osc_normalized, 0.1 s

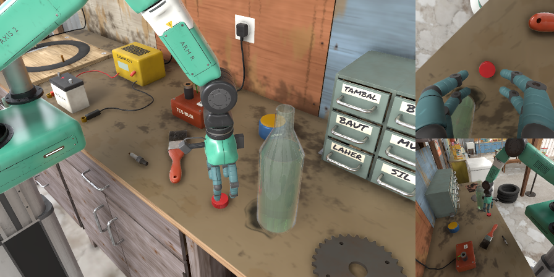R 402 365 70, 0 0 -100, -78 62 0, 57, tips 18 -37 146, 18 36 146, -18 36 146, -18 -36 146. Camera 817 -86 643, -58 57 -58, 73 68 -6

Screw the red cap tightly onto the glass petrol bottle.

[-0.022, 0.001, -0.100, 0.000, 0.000, 0.000, 0.25, 0.000, 0.000, 0.000, 0.000, 0.000, 0.000, 0.000, 0.000, 0.000, 0.000, 0.000, 0.000]
